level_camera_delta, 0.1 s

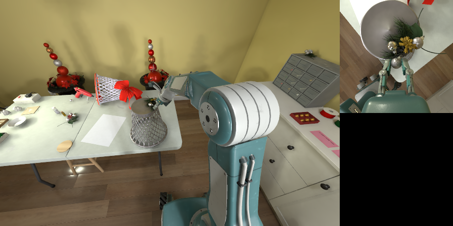R -75 460 523, -46 84 27, 51 0 86, 22. Base. Head 0 45. Camera 746, 0 70 71, 100 0 0

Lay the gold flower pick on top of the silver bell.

R500500499500500500494 B500500500
